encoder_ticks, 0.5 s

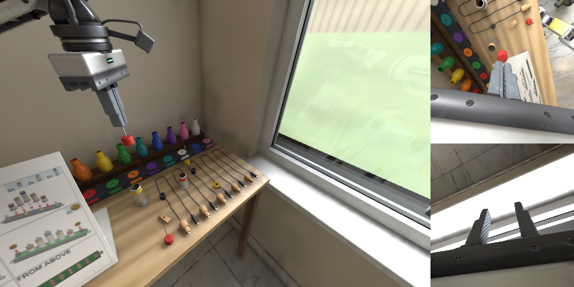R joints 122 72 -116 106 -80 91 -105, 402 -361 960, 0 0 -100, 68 73 0, 40. L joints 138 67 -104 113 -61 111 -21, 331 299 1109, 0 0 -100, -94 -35 0, 1. Torso joints 356. Base. Camera 124 26 1246, 78 25 -58, 30 -95 0
3432,2864,723,3257,1141,3084,855,40,3616,2813,870,3333,1360,3308,1812,1,356,0,0,2048

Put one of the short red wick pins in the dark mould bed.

3431,2863,724,3256,1141,3083,855,40,3617,2814,870,3333,1359,3309,1811,0,356,0,0,2211
